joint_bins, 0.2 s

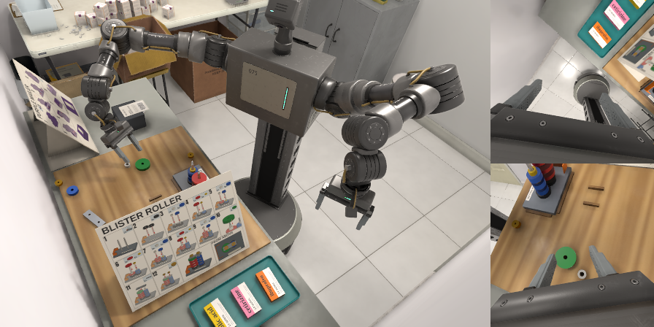R joints 105 62 -122 96 -50 35 -142, 495 -366 101, -3 58 -81, 100 4 0, 63. L joints -29 140 32 103 -69 39 137, 479 415 315, 0 0 -100, 0 -100 0, 110. Torso joints 734. Base. Camera 1083 397 1090, -60 -28 -75, -50 86 8

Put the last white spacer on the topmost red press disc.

119 125 121 107 130 136 107 83 128 128 128 128 128 128 128 255 128 128 128 128
